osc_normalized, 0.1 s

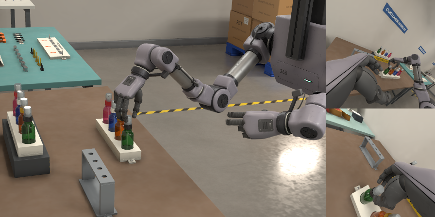R 673 -169 148, 2 -1 -100, 94 34 1, 34, tips 15 22 124, 23 71 125, 5 71 125, -11 40 65, -27 37 59. L 501 203 251, -26 -90 -34, -96 28 0, 63, tips 15 -8 125, 24 -86 125, 5 -86 126, -11 -40 66, -27 -38 59. Base. Camera 1465 1259 787, -51 -79 -35, -85 53 5

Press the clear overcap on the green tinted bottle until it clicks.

[-0.018, -0.010, 0.055, 0.000, 0.000, 0.000, 0.30, 0.000, 0.000, 0.000, 0.000, 0.000, 0.000, 0.000, 0.000, 0.000, 0.000, 0.000, 0.000, 0.003, -0.003, 0.009, 0.000, 0.000, 0.000, 0.000, 0.000, 0.000, -0.31, 0.000, 0.000, 0.000, 0.000, 0.000, 0.000, 0.000, 0.000, 0.000, 0.000, 0.000, 0.000, 0.000, 0.000, 0.000, 0.000, 0.000, 0.000]
